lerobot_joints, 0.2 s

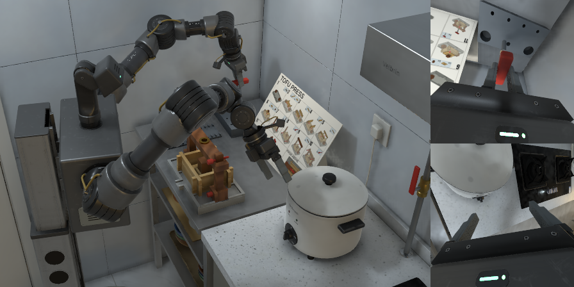R joints 144 10 -130 105 -76 16 150, 567 -240 292, 41 -41 -81, 18 -84 52, 110. L joints 123 41 -125 63 -78 19 -58, 641 505 202, 24 7 -97, -24 97 1, 21. Torso joints 649. Base. Camera 112 -1501 1316, 17 81 -56, 98 -21 0
{"right_j1.pos": 144.0, "right_j2.pos": 10.2, "right_j3.pos": -130.0, "right_j4.pos": 104.8, "right_j5.pos": -75.6, "right_j6.pos": 16.4, "right_j7.pos": 150.5, "right_grip.pos": 100, "left_j1.pos": 122.9, "left_j2.pos": 41.3, "left_j3.pos": -124.9, "left_j4.pos": 62.5, "left_j5.pos": -77.9, "left_j6.pos": 19.0, "left_j7.pos": -57.8, "left_grip.pos": 20, "t1.pos": 649.1, "forward.pos": 0.0, "left.pos": 0.0, "turn_left.pos": 0.0}

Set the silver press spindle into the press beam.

{"right_j1.pos": 144.2, "right_j2.pos": 10.3, "right_j3.pos": -130.0, "right_j4.pos": 104.8, "right_j5.pos": -75.6, "right_j6.pos": 16.5, "right_j7.pos": 150.3, "right_grip.pos": 100, "left_j1.pos": 130.4, "left_j2.pos": 38.2, "left_j3.pos": -130.1, "left_j4.pos": 73.0, "left_j5.pos": -79.2, "left_j6.pos": 23.7, "left_j7.pos": -33.3, "left_grip.pos": 9, "t1.pos": 647.7, "forward.pos": 0.1, "left.pos": 0.0, "turn_left.pos": 0.0}
